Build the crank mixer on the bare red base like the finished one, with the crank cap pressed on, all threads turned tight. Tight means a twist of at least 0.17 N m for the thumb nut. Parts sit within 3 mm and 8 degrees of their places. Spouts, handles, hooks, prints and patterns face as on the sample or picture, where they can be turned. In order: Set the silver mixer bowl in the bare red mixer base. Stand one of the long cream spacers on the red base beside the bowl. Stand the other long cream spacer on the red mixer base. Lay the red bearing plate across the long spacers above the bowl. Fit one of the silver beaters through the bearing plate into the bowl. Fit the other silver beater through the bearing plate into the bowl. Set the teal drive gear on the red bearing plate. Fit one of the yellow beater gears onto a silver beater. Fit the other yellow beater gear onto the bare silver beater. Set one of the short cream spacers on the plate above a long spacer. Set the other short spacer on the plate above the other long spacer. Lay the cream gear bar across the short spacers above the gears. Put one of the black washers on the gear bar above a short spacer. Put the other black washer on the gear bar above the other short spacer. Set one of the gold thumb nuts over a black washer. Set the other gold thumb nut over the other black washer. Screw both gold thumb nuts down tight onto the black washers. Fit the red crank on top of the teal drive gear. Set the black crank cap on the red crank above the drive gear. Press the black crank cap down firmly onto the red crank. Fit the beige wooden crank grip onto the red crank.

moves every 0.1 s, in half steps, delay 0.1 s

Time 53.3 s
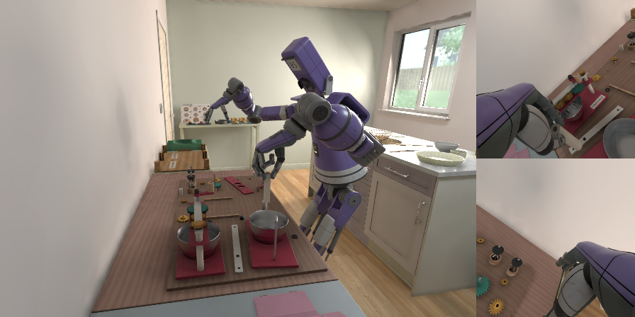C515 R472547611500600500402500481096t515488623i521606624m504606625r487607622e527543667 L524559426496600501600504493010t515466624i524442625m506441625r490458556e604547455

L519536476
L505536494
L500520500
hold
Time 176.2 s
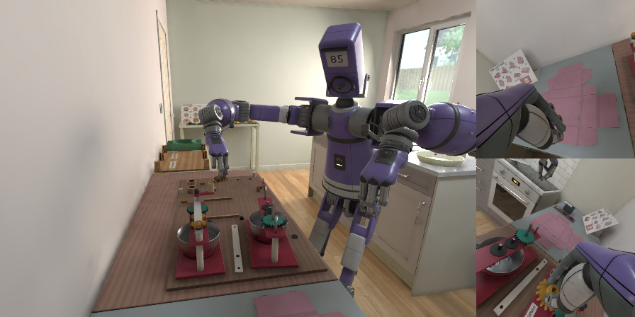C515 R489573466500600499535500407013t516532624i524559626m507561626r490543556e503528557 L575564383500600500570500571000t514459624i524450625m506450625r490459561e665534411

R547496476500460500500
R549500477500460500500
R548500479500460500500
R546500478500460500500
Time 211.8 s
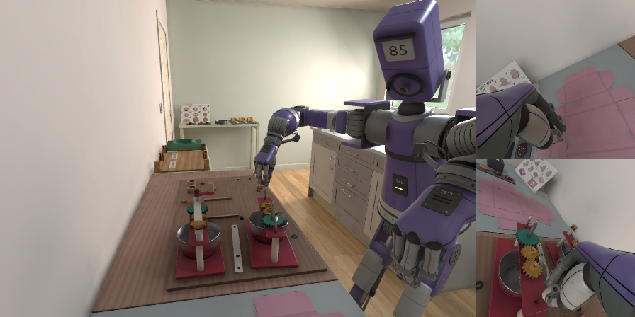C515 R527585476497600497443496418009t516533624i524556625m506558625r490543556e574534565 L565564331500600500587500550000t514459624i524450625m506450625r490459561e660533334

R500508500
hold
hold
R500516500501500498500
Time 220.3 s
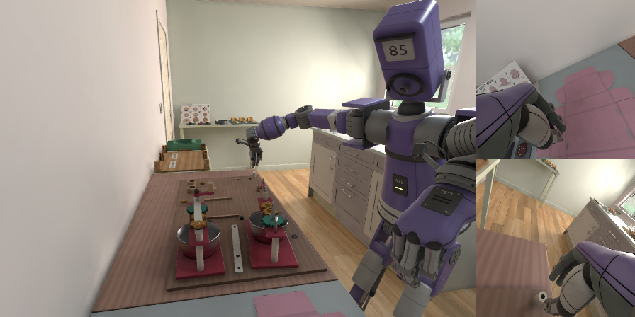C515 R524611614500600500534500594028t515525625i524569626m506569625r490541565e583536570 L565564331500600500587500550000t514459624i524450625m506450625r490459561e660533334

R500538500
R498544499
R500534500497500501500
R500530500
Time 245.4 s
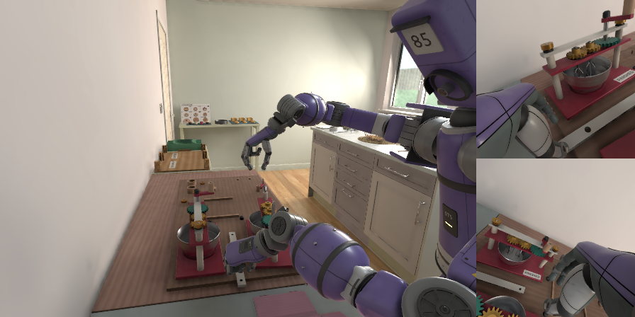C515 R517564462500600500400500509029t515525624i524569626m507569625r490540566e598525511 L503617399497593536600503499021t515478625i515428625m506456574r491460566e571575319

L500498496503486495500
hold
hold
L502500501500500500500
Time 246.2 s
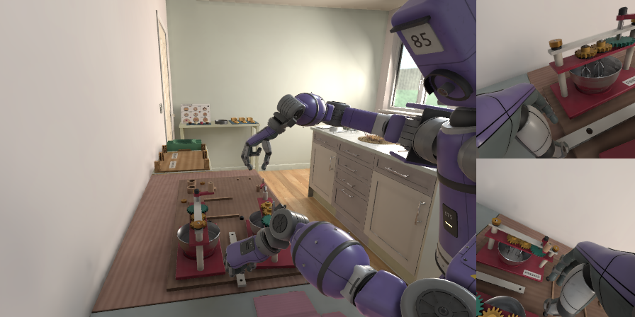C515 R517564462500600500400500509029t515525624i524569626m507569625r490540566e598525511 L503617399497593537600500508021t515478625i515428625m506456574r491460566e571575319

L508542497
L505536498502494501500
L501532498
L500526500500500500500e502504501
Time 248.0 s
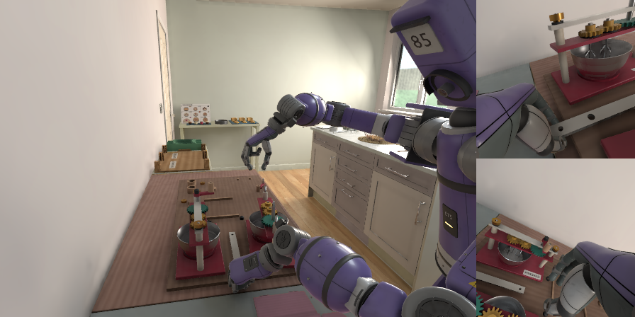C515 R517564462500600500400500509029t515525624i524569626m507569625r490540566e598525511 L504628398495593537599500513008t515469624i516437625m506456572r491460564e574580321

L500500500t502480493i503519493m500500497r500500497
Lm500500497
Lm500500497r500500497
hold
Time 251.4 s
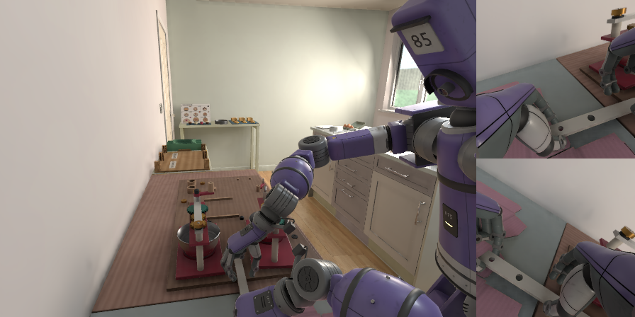C515 R505619395501600494401500486034t515522624i524572626m507572625r490540566e566553465 L509624365495593537599500513008t516469624i516437625m507455562r490458556e588570295

R502528501
R500518500
hold
hold
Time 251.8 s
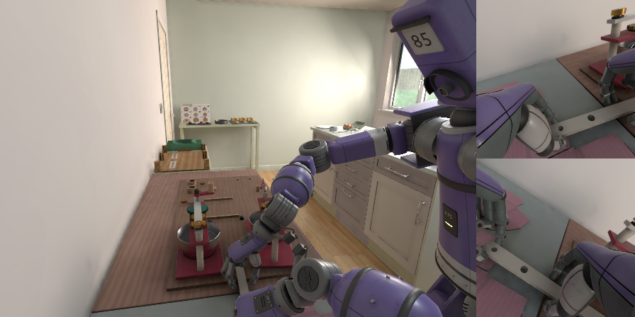C515 R505625395501600494401500486034t515522624i524572626m507572625r490540566e567557464 L509624365495593537599500513008t516469624i516437625m507455562r490458556e587570295

Rt500503500i500496500m500497500
Rt500506500i500493500m500495500
Rm500495500
Rt500504500i500493500m500495500
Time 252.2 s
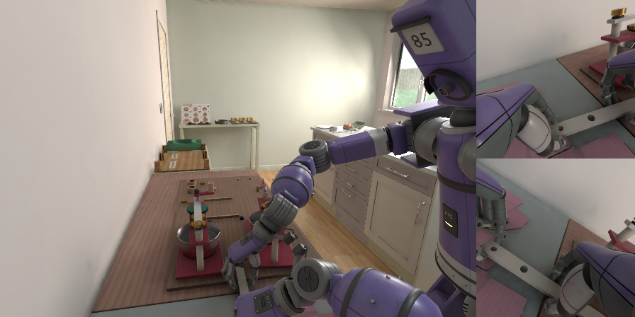C515 R505625395501600494401500486024t515527624i524566626m507567625r490540566e567557464 L509624365495593537599500513008t516469624i516437625m507455562r490458556e588570295

Rt500504500i500493500m500495500
Rt500504500i500495499m500495500
Rt500499500i499499499m500495500
Rt500502500i499496499m500499500
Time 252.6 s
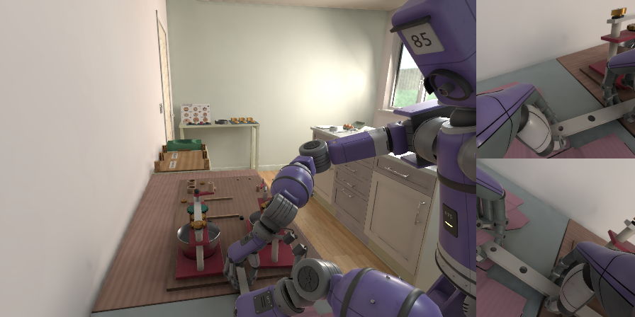C515 R505625395501600494401500486020t515527625i524562626m507562626r490540566e567557464 L509624365495593537599500513008t515469624i516437625m507455562r490458556e588570295

Rt501511497i499492498m499497498r500500499
Rt502521494i499489497m499494497r500500497
Rt503526491i498487496m499491496
Rr500500497
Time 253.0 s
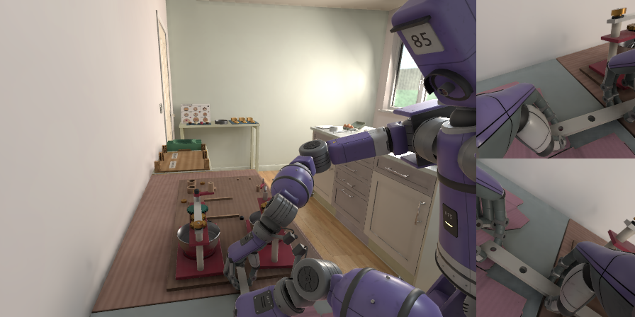C515 R505625395501600494401500487017t515529624i525561626m506562625r490540564e567557464 L509624365495593537599500513008t515469624i516437625m507455562r490458556e588570295

Rt502524492i497486495m500490496r500500497
Rr500500497
Rr500500497
Lt501485495i502515495r500499500
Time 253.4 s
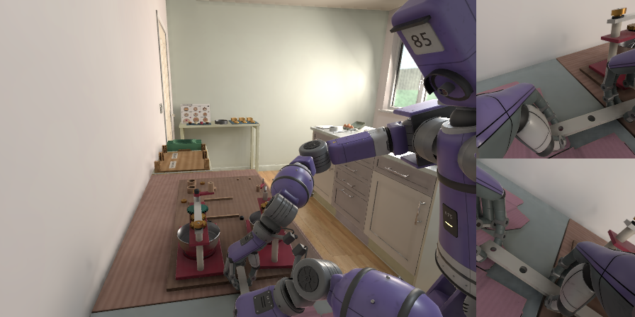C515 R505625395501600494401500487017t515529624i524561626m507561625r490540560e567557464 L509624365495593537599500513008t515469624i516437625m507455562r490458556e588570295

Rr500501497 Lt500495499i500505499
Lt500501500i500499500r500501500
Lt500501500i500499500r500501500
Rr500501499 Lt500501500i500498500
Lt500502500i500498500
Lt500506500i500495500m500501502r500500502
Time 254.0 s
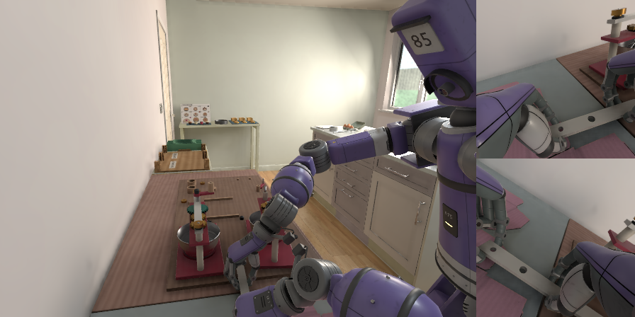C515 R505625395501600494401500487017t515529624i524561626m507561625r490542557e567557464 L509624365495593537599500513012t515471624i515434625m507455562r490458556e587570295

Rr500501499 Lt500510500i500492500m500501506r500501505
Lt500508500r500501505
Lt500504500i500496500m500500506r500501506
Lm500500506r500501505
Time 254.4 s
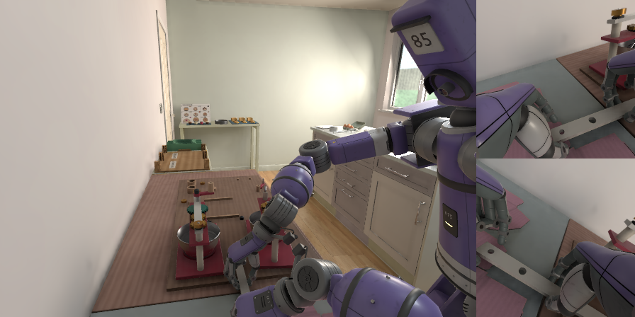C515 R505625395501600494401500486017t514529624i524561626m507562625r490543556e567557464 L509624365495593537599500513025t515481625i515426625m507456569r490459562e587570295

hold
Lm500500503r500500502
hold
hold
R500476500 L500476500
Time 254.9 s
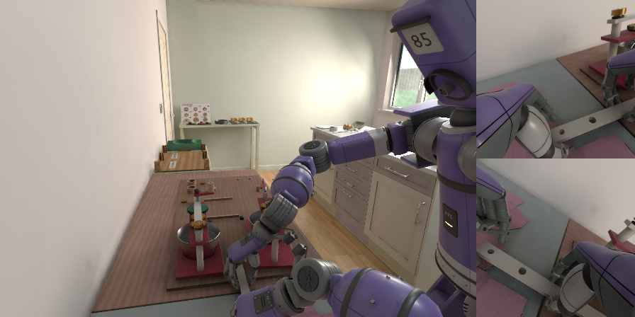C515 R505625395501600494401500486017t514529624i524561626m507562625r490543556e567557464 L509624365495593537599500513025t515481625i515426625m507456574r490460566e588570295

R500452500e493470510 L498452499
R500426500e491454513 L500428496496502500500
R502416501e491450513 L502420492492504498500
R502404501e495448515 L500406487487508500500
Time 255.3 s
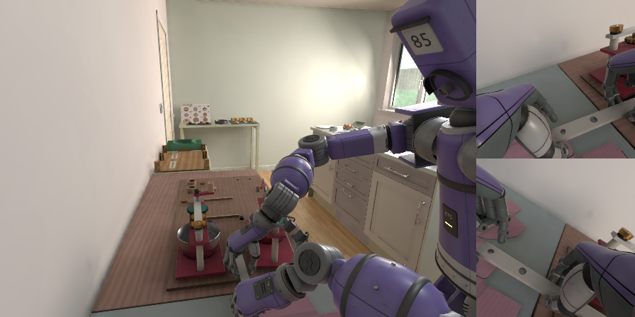C515 R505612395500600494401500487017t514529624i524561626m507562625r490543556e565549467 L509611364495594535599501512025t515481625i515426625m507456574r490460566e586565293

R504408506e497450516 L502404483480512499500
R508408520e502450528 L501400480478514500500
R517416537501502498500e510454543 L503400481477514497500
R525426562502504501500e522458560 L502400483479514498500
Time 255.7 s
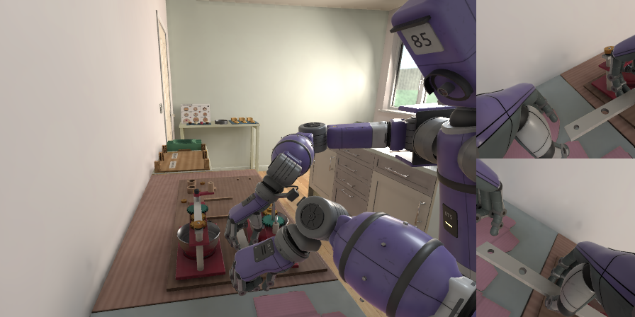C515 R507594399501600494401500487017t514529624i524561626m507562625r490543556e566539473 L509591359498598521600501503025t515481625i515426625m507456574r490460566e582555291

R534436581504506502500 L501398480478514500500
R541448594504508500500 L501402480478512500500
R545456600503508499500 L503408481479512498500e479452507
R544460602503506499500 L502426487483510498500
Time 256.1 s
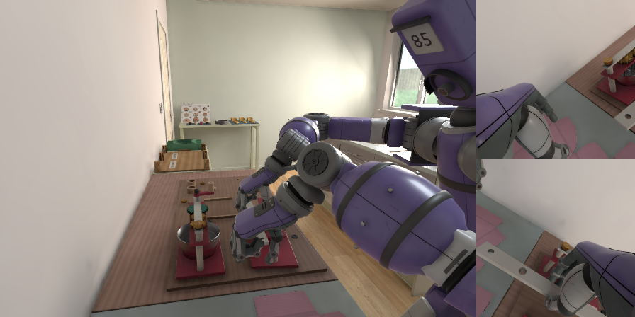C515 R513584415499600496400499491017t514529624i524561626m507562625r490543556e572534484 L510573355499600508600501495025t515481625i515426625m507456574r490460566e579548292

R544462602503506499500e566478579 L500448491487506498500
R543460599504506500500e570478575 L500472496494504499500
R542464596504506500500e572482567 L499490497497502501500
R538482586503506499500e568492556
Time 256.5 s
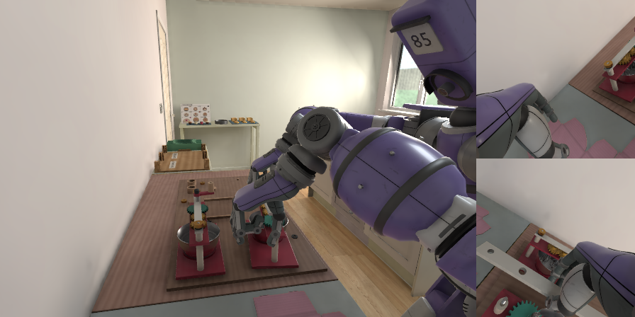C515 R523575438499600498400499496017t514529624i524561626m507562625r490543556e588529504 L510564353500600500600500491025t515481625i515426625m507456574r490460566e576542293

R533500574502506501500
R520524545 L500500500
R508540520
R499532502
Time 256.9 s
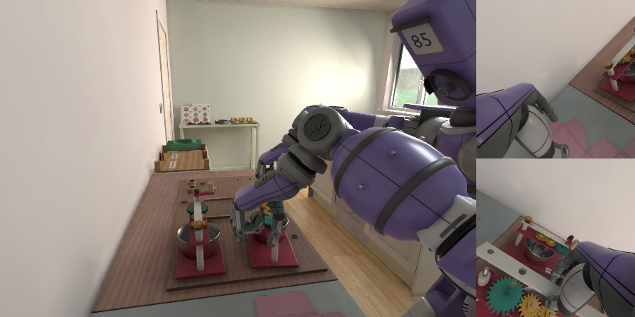C515 R528578448498600499400498498017t514529624i524561626m507562625r490543556e598531511 L510564353499600500600501491025t515481625i515426625m507456574r490460566e576542293

R498512499
hold
hold
Rt504524492i498487496
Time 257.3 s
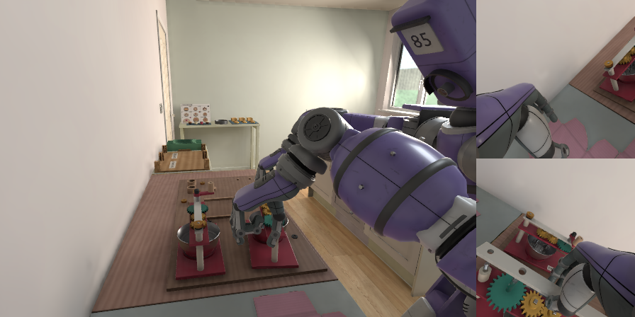C515 R528580448498600499400498499017t514529624i524561626m507562625r490543556e597532511 L510564353499600500600501491025t515481625i515426625m507456574r490460566e576542293

hold
R501500498502500501500
R501502498
R501508498502500501500
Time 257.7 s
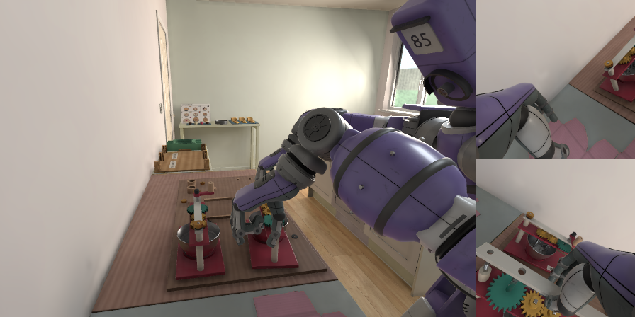C515 R528580448498600500400498498017t514529624i524561626m507562625r490543556e597532511 L510564353499600500600501491025t515481625i515426625m507456574r490460566e576542293

R500512500
R500514500
R500514500
R500514500
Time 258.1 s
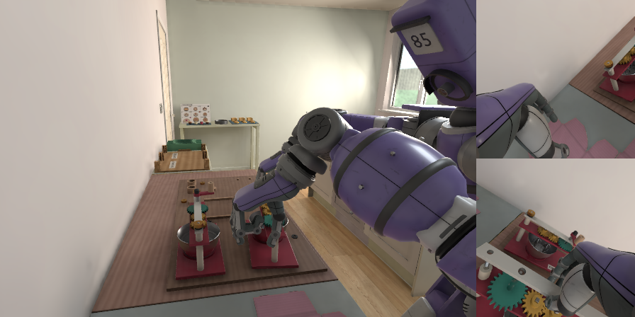C515 R528582448498600500400498498017t514529624i524561626m507562625r490543556e597532511 L510564353500600500600500491025t515481625i515426625m507456574r490460566e576542293

R500512500
R500512500
R500512500
R500508500
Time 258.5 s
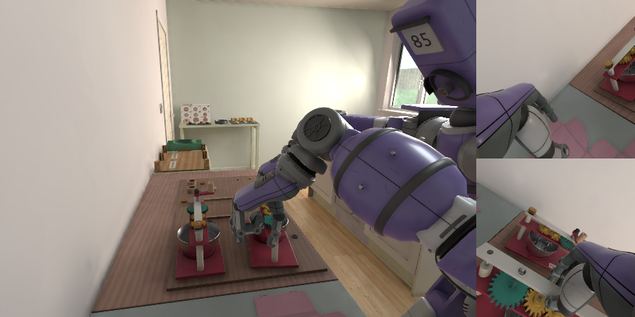C515 R528585448498600500400498499017t514529624i524561626m507562625r490543556e597534511 L510564353499600500600501491025t515481625i515426625m507456574r490460566e576542293

hold
hold
R501502498502500501500
R503504499
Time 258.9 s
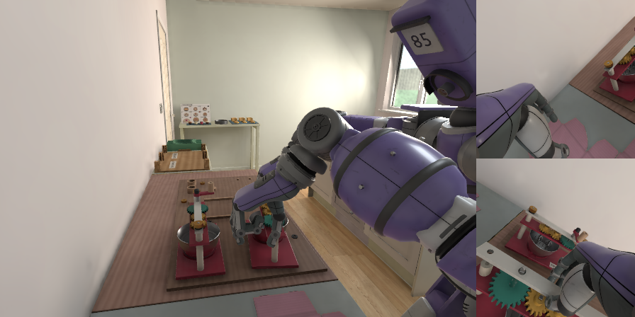C515 R528586448498600500400498499017t514529624i524561626m507562625r490543556e597534511 L510564353499600500600501491025t515481625i515426625m507456574r490460566e576542293

R502506501501502503500
R500504500501502503500
hold
hold
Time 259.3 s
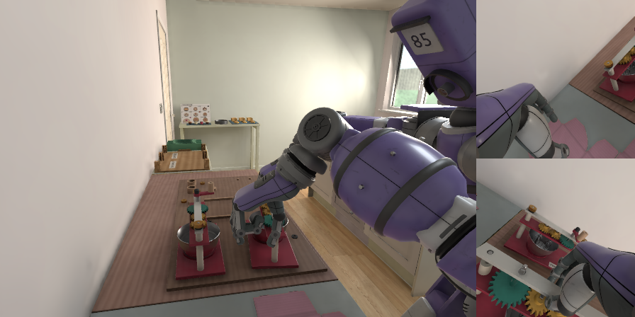C515 R528587448496600502400496499017t515529624i524561626m507562625r490543556e597535511 L510564353499600500600501491025t515481625i515426625m507456574r490460566e576542293

R500500500
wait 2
R500492500
R500486500
R500486500
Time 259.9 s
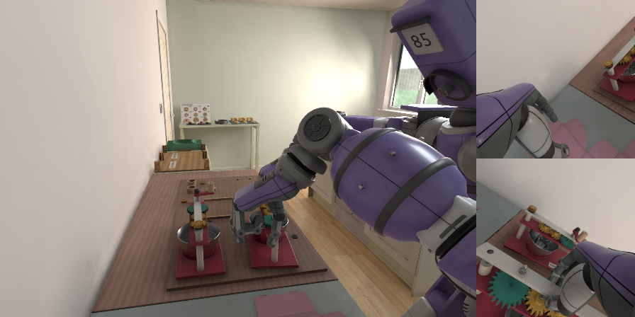C515 R528586448496600501400496499017t515529624i524561626m507562625r490543556e597534511 L510564353500600500600501491025t515481625i515426625m507456574r490460566e576542293

hold
hold
Rt505524491m499489495
hold
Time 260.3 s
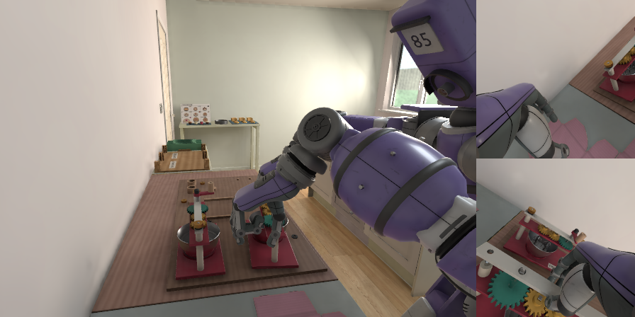C515 R528585448496600502400496499017t515529624i524561626m507562625r490543556e597534511 L510564353500600500600501491025t515481625i515426625m507456574r490460566e576542293

R500502500
R499504502497498501500
R499508502
R499510502t502523492
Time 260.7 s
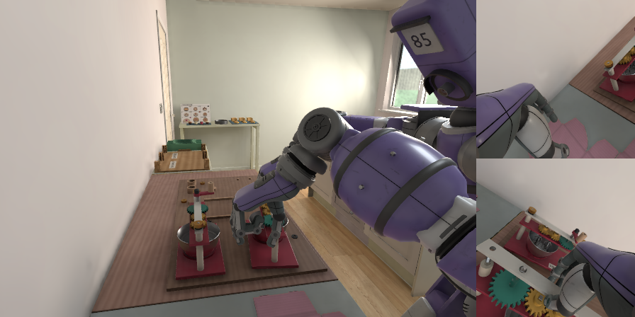C515 R528586448496600500400496498017t517530624i525561626m507562625r490543556e597535511 L510564353499600500600501491025t515481625i515426625m507456574r490460566e576542293

R500510500
hold
Rt501517494i498489496m499493497
Rt500509497i499493497
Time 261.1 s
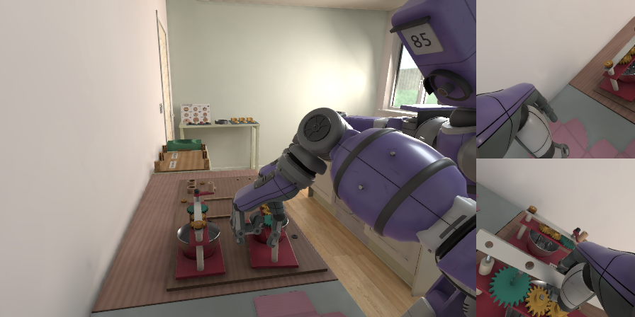C515 R527587448496600500400496499000t517545620i523553624m506552621r490543556e597535511 L510564353500600500600500491025t515481625i515426625m507456574r490460566e576542293

Ri498492497m500498500
Rt501510496m500497499
R500506500i498491497
R500516500t501510496i498490497m500496499
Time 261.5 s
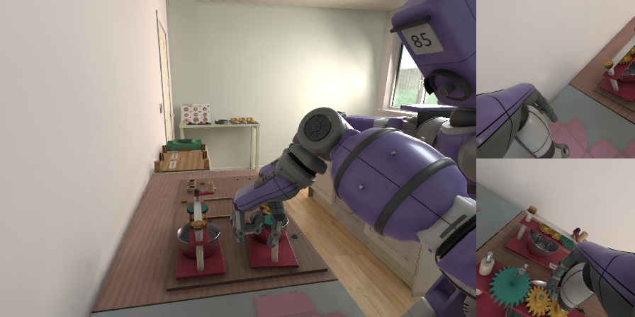C515 R527587448496600500400496499000t516545620i523553624m506551621r490543556e597535511 L510564353499600500600501491025t515481625i515426625m507456574r490460566e576542293

R500520500t499492504i501501501m501505504r500497510e498502499
R500518500500502500500t499495504i501498501m501502504
R499510502t499497503m500500503
Rt499502501m500496501
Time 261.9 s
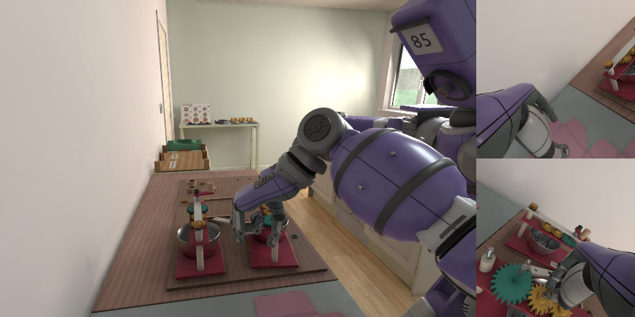C515 R528591448496600500400496499000t515540624i524552626m507554625r490540565e597536511 L510564353500600500600500491025t515481625i515426625m507456574r490460566e576542293

Rt500505499i499496499m500497499
R500500500t501514495i498493497m499494496r500501498
Rt502516494i498492497m499493496r500500497
Rt501508497i499496498m500496498r500500497 Lt500499500i500501500
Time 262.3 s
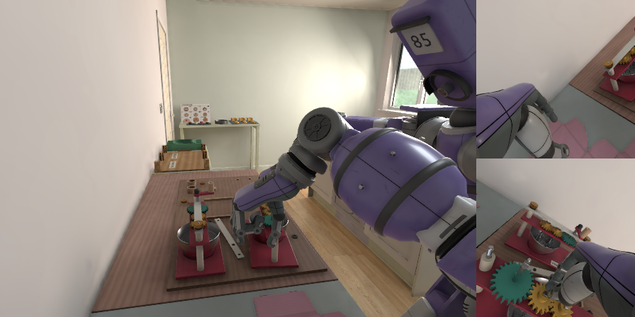C515 R527591448496600500400496499000t515543624i524549625m506550624r490541564e597536511 L510564353499600500600501491025t515481625i515426625m507456574r490460566e576542293

R500486500t501504498i499499499m500500499r500500499 L498506513502506501500t500494500i500505500
R500466500t500493500i500509501m500509501r500500501 L498516530501514503500
R496442509500502500500t500483501i500517501m500516501r500500503 L496530554503524504500t500495500i500505500
R486426524499504497500t500480501i501516501m500518501r500500503 L494540571505532504500t501494499i501506499
